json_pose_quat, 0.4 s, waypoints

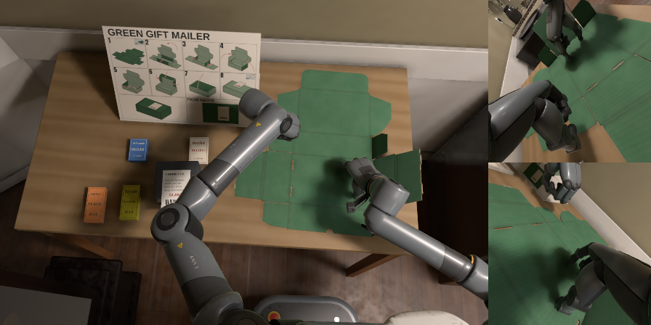R 514 -71 19, 1 1 -100, 96 28 1, 44, tips 17 5 123, 27 88 125, 6 44 75, -13 40 66. L 635 135 56, 17 19 -97, 1 98 19, 1, tips 17 -20 108, 23 -32 83, 6 -44 75, -13 -40 67. Base. Camera 124 204 1213, 35 2 -94, 3 -100 -2
{"right": {"position": [0.514, -0.071, 0.019], "rotation": [0.001, -0.601, -0.799, -0.006], "gripper": 0.044, "thumb": [0.017, 0.005, 0.123], "index": [0.027, 0.088, 0.125], "middle": [0.006, 0.044, 0.075], "ring": [-0.013, 0.040, 0.066]}, "left": {"position": [0.635, 0.135, 0.056], "rotation": [0.084, 0.015, 0.992, 0.095], "gripper": 0.001, "thumb": [0.017, -0.020, 0.108], "index": [0.023, -0.032, 0.083], "middle": [0.006, -0.044, 0.075], "ring": [-0.013, -0.040, 0.067]}, "base": [0.000, 0.000, 0.000]}

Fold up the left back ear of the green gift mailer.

{"right": {"position": [0.514, -0.072, 0.016], "rotation": [0.000, -0.602, -0.799, -0.008], "gripper": 0.041, "thumb": [0.019, 0.007, 0.123], "index": [0.028, 0.089, 0.125], "ring": [-0.013, 0.040, 0.067]}, "left": {"position": [0.635, 0.153, 0.036], "rotation": [0.080, 0.025, 0.995, -0.048], "thumb": [0.017, -0.020, 0.107], "index": [0.024, -0.033, 0.084], "middle": [0.006, -0.044, 0.074]}}
